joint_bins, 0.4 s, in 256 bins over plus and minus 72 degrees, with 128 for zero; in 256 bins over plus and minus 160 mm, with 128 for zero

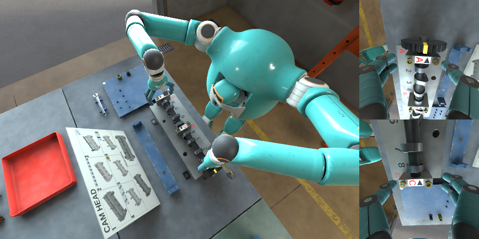R joints 82 79 -49 128 105 -99 85, 353 -236 159, 0 0 -100, 97 -26 0, 95, tips 0 -56 145, 12 56 147, -12 55 146. L joints 126 61 -104 107 -64 73 49, 436 135 158, 0 -1 -100, 97 -25 0, 94, tips 0 56 146, 12 -56 147, -12 -55 146. Torso joints 471. Base. Camera 597 123 822, -29 -29 -91, -68 73 -1

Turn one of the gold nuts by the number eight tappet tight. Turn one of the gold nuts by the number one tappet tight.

128 127 127 121 125 127 122 191 128 128 128 128 128 128 128 128 128 130 132 127 135 128 127 131 192 128 129 128 128 128 128 128 128 128 128 128 128 128
